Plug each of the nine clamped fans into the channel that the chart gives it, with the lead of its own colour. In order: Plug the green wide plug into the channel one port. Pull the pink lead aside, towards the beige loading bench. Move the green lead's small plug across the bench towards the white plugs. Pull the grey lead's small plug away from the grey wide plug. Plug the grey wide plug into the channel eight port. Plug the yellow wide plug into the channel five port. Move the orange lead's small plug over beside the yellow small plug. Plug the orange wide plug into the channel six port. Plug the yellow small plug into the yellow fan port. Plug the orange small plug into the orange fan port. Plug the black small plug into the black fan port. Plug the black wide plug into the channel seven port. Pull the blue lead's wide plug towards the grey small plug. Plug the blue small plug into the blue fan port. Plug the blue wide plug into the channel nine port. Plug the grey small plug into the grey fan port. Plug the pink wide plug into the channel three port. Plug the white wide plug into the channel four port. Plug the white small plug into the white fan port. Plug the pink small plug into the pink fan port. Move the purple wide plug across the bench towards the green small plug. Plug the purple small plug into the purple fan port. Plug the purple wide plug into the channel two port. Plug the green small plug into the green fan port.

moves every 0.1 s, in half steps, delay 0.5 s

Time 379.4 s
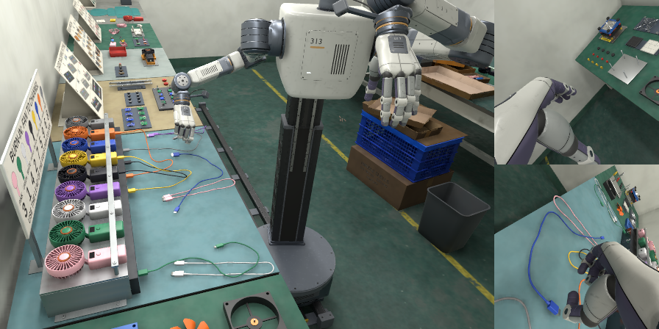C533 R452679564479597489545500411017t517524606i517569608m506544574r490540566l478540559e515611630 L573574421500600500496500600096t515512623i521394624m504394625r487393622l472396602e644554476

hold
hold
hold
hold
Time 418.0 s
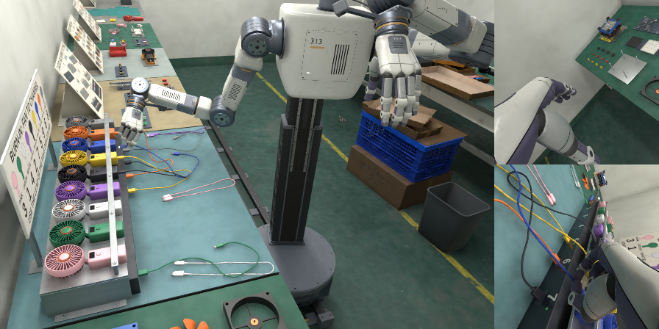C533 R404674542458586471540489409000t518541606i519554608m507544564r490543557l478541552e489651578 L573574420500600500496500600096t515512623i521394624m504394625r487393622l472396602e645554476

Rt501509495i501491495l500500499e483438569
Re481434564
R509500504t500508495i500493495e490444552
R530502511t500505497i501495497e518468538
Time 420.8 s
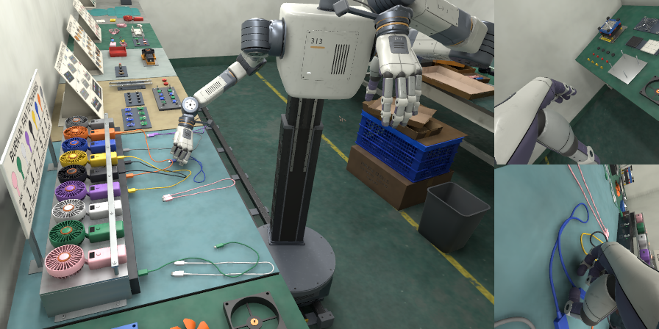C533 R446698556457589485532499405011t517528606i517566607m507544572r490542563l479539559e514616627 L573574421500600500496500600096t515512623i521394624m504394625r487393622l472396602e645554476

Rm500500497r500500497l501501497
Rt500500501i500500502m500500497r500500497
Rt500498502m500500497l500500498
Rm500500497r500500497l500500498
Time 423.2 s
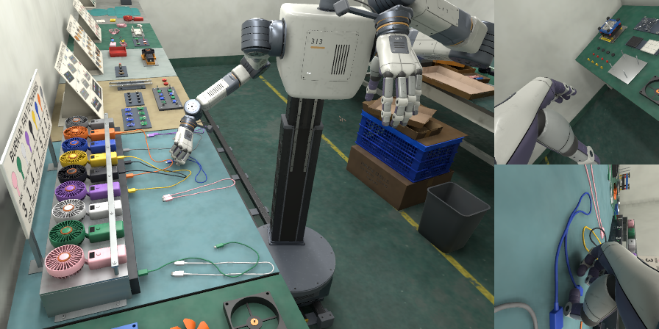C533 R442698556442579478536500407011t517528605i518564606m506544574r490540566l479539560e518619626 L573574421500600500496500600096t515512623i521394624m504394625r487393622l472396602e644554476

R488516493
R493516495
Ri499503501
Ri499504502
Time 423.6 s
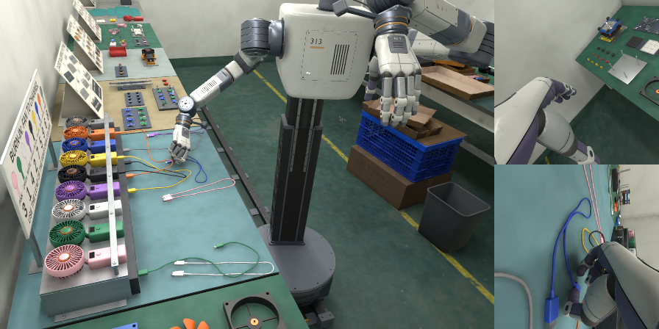C533 R441697556448580471548500412008t518529605i518563606m507544572r491540565l479539558e511615628 L573574421500600500496500600096t515512623i521394624m504394625r487393622l472396602e644554476

Rt500497502
Ri499505502
R496504498502502494500i499505503
R494494498509502484500t500496503i499506503
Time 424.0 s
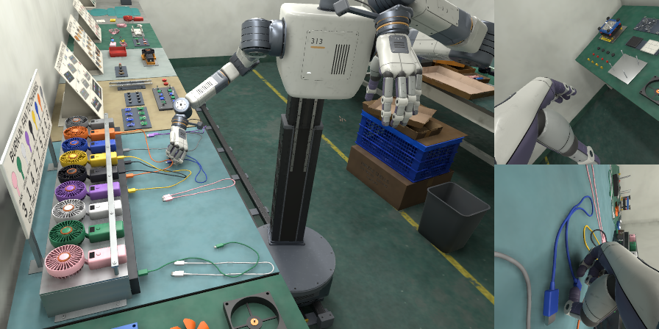C533 R439698555449581469551500414008t518530605i518563606m507543574r491540566l479539560e507617626 L573573421500600500496500600096t515512623i521394624m504394625r487393622l472396602e644554476

R494488498516502474500i499505503e441466509
R495488498518504469500t500498501e437470503
R496492498519504467500t500501499i500498499e445482496
R498498499518504469500e448490490
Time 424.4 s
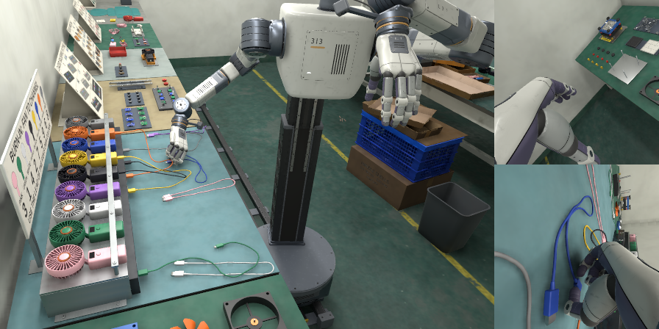C533 R439698555449581470551500414009t517530605i518564606m507543574r491540566l479539560e507617626 L573574421500600500496500600096t515512623i521394624m504394625r487393622l472396602e644554476

R498506499516502474500i501497499e458502486
R498516499509502484500
R498518499e498520488
R503514499e505516493
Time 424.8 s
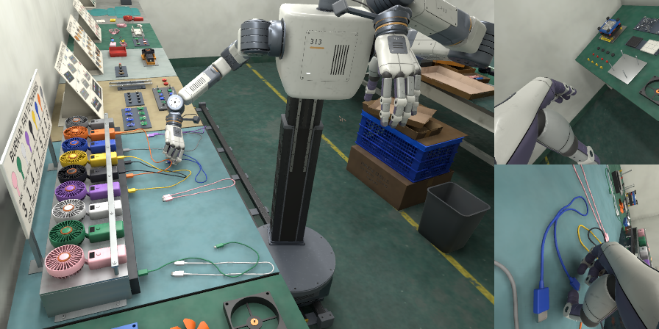C533 R439697555464591479549499413015t517526608i517569609m507544574r491540566l479539560e498612628 L573574421500600500496500600096t515512623i521394624m504394625r487393622l472396602e644554476

Re506510496
Rt500501500i499501501
R501508503
Rt500504500i500497501
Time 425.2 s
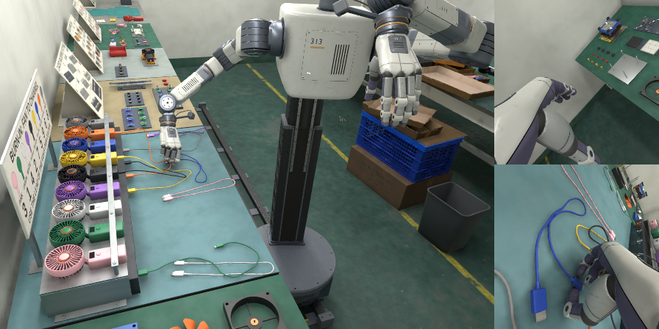C533 R439699555477596487548500412012t517527607i518566608m507544574r491540566l479539560e491612625 L573574421500600500496500600096t515512623i521394624m504394625r487393622l472396602e644554476

Rt500505500
Ri500496501
Rt501503500i501496501
Ri500496501
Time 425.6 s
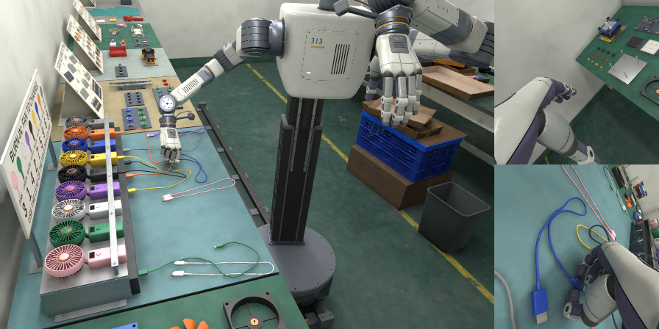C533 R439699555477597487548500412012t517527606i518565607m507544574r491540566l479539560e491613625 L573574421500600500496500600096t515512623i521394624m504394625r487393622l472396602e645554476

Rt500502500i500496501
Rt500497500i500496501
Ri501495500
hold
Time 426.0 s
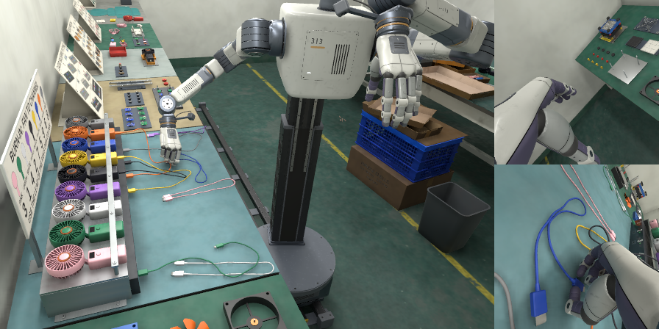C533 R439699555477597487548499412006t517532606i518563607m507544574r491540566l479539560e491614624 L573574420500600500496500600096t515512623i521394624m504394625r487393622l472396602e645554476

Rt500502499i500498499
Rt501508497i501495497m500500498r500500498l500500498
Rt501512495i502491495m500500497r500500497l501500497
Rt501511496i502490496m500500497
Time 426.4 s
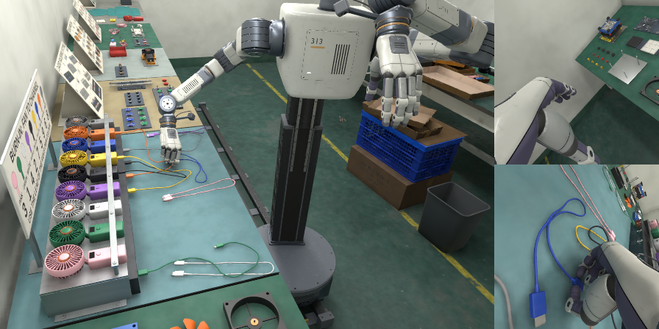C533 R439699555477597487548499412006t517532606i518562608m507544574r491540566l479539560e491614624 L573574420500600500496500600096t515512623i521394624m504394625r487393622l472396602e645554476

R500502504m500500497r500500497l501501497
R500496504m500500497r500500497
R500490504t501510495i502489496m500500497l500500498
R499482502i501490496m500500497r499500497l500500498
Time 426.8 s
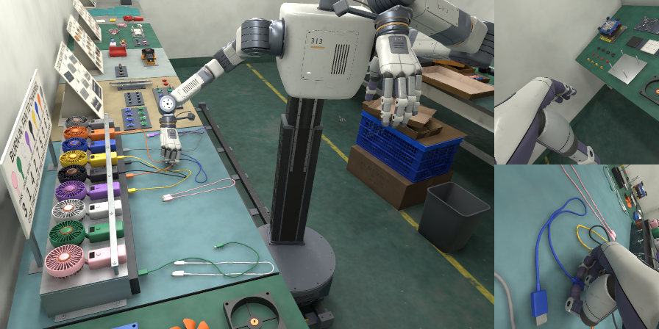C533 R439699555477597487548499412002t518535605i518559605m507544573r491540565l479539559e491614624 L573574421500600500496500600096t515512623i521394624m504394625r487393622l472396602e645554476

R500472500t500506497i500493497m500500497l500500498e508494506
R501464498t500504498i500495498m500500497r500501497l500501498e517502505
R501472498i501494498m500500497l500501498e516506503
Rm500501498r500501498e508504501
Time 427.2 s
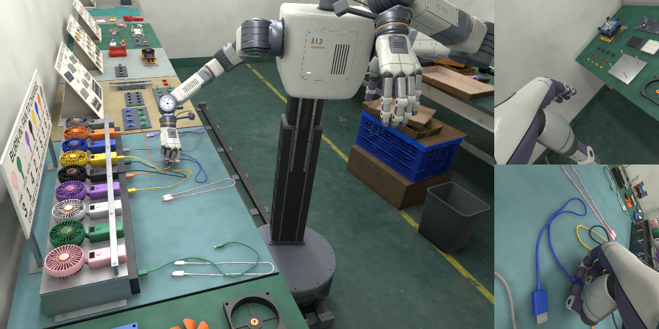C533 R439699556477597487548500412001t518536606i519559607m507544569r491540561l479540555e491613625 L573574421500600500496500600096t515512623i521394624m504394625r487393622l472396602e644554476

Rt500505497m500501498r499501499l500501499
hold
hold
R483486495500502500500i501495497r500502499l500501499e497510492
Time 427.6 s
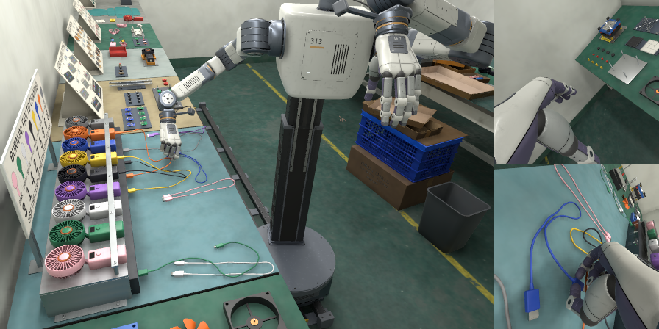C533 R439693556477596487548500412001t518535606i518559608m507544565r490540558l479540553e493612626 L573574421500600500496500600096t515512623i521394624m504394625r487393622l472396602e644554476

R465470491499506497500e493520486
R444454484499510497500e485530478
R432450481499512497500e480538472
R422448479499512497500e470544463
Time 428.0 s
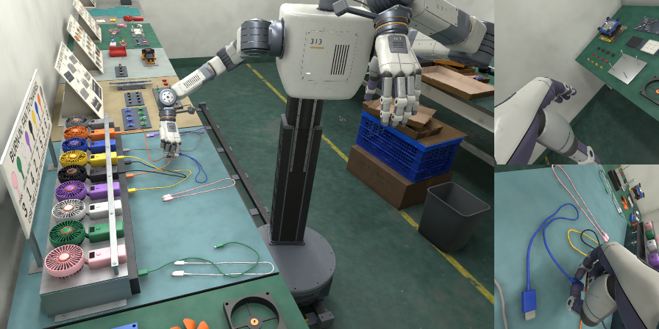C533 R439692555477596487548500412001t517535606i518558608m507545563r490541557l478541552e494613626 L573574421500600500496500600096t515512623i521394624m504394625r487393622l472396602e644554476

R420450478499512497500e465546454
R418454477499514497500e457546449
R417460475499516497500e450532450
R417472475499514497500
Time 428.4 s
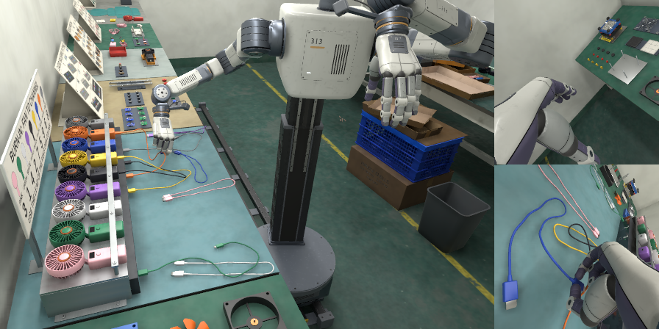C533 R432686553478597488544499410001t517535606i518558608m507545563r490543556l478542551e493616624 L573574421500600500496500600096t515512623i521394624m504394625r487393622l472396602e644554476

R419482476
R433496479500504500500
R450504485
R475506491t501507497i501494497
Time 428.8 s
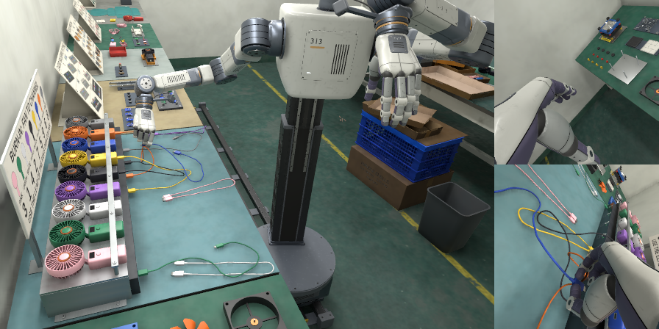C533 R416677549479597488536497407001t517535606i518558608m507545563r490543556l478542551e486624616 L573574421500600500496500600096t515512623i521394624m504394625r487393622l472396602e644554476

Rt501506497
R500500500
hold
hold
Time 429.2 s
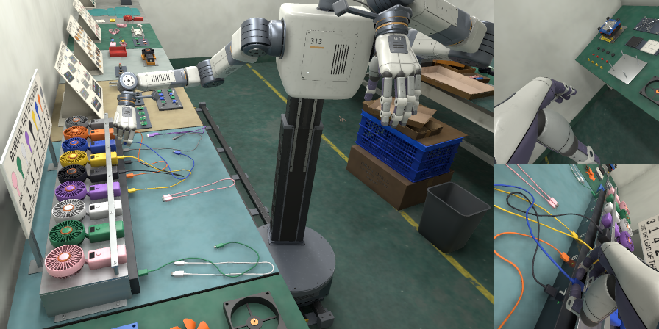C533 R402674545479597489531496405001t517535606i518558608m507545563r490543556l478542551e474625608 L573574421500600500496500600096t515512623i521394624m504394625r487393622l472396602e644554476

hold
hold
hold
R496500500489500495500
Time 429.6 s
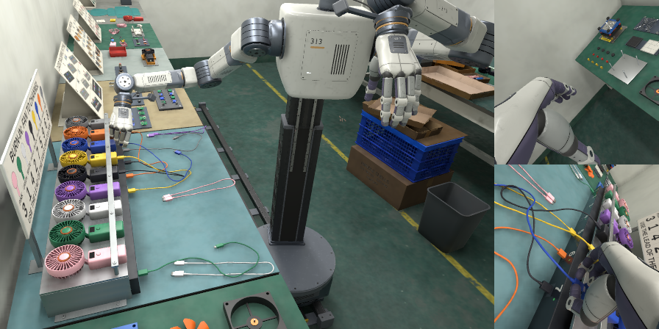C533 R400675544479597489531496405001t518535606i518558608m507545563r490543556l478542551e472625606 L573574421500600500496500600096t515512623i521394624m504394625r487393622l472396602e644554476

R492500499482502490500
R490500498484502491500
hold
hold
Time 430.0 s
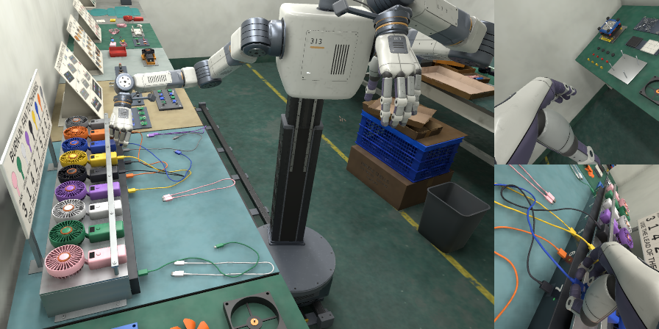C533 R400675544479597489531496405001t518535606i518558608m507545563r490543556l478542551e472625606 L573574421500600500496500600096t515512623i521394624m504394625r487393622l472396602e644554476

R500500500
hold
hold
hold
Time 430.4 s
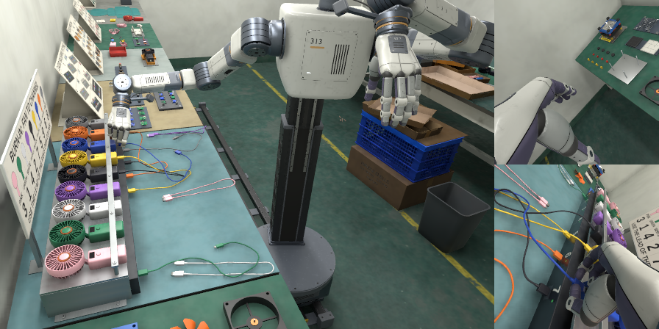C533 R399675544483597481530487405001t518535606i518558608m507545563r490543556l478542551e471627604 L573574421500600500496500600096t515512623i521394624m504394625r487393622l472396602e644554476

hold
R498500499
hold
R496500498
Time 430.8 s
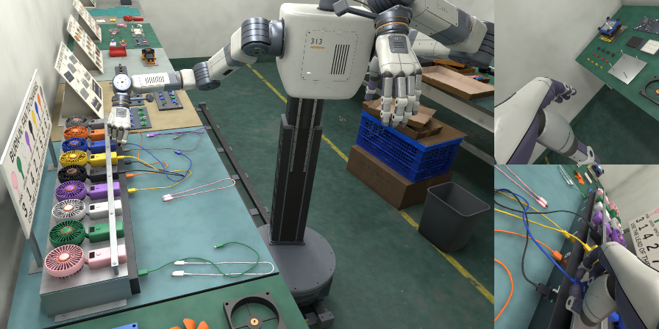C533 R399675544483597481530487405001t518535606i518558608m507545563r490543556l478542551e471627603 L573574421500600500496500600096t515512623i521394624m504394625r487393622l472396602e644554476

R496500498
R495500498
Rt500508496i502493496
R495500498t500510495i502491495
Rt500511495i502490495
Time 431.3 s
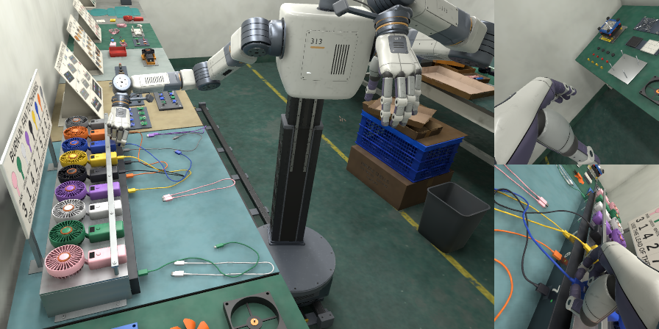C533 R399675544483597481530487405001t518535606i518558608m507545563r490543556l478542551e471627603 L573574421500600500496500600096t515512623i521394624m504394625r487393622l472396602e644554476

R494502498t500513494i501489494
Rt500514493i501488493
R493502497t500514492i502487492
Ri503487492
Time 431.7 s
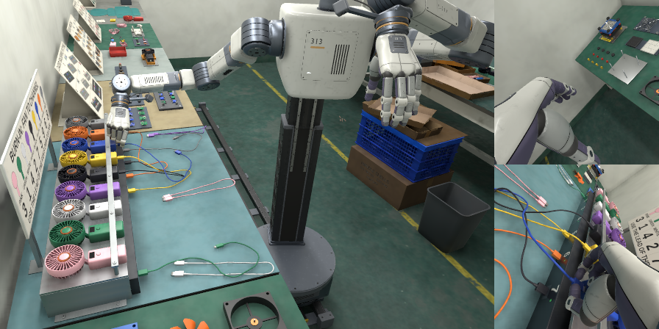C533 R398675543483597481530487405001t518535606i519558608m507545563r490543556l478542551e470627603 L573574421500600500496500600096t515512623i521394624m504394625r487393622l472396602e644554476

hold
R494500498
hold
hold
